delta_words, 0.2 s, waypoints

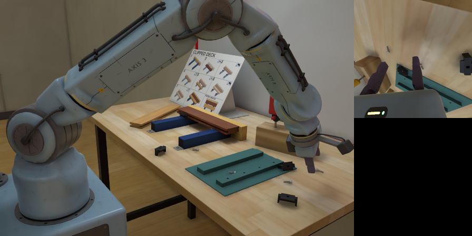R 341 365 729, 36 92 18, -48 34 -81, 57. Base. Camera 431, 0 31 95, 100 0 0

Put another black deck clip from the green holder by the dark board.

R left 10 down 2 away 17 tipaway 2 cw 7 tipleft 6 B500500500
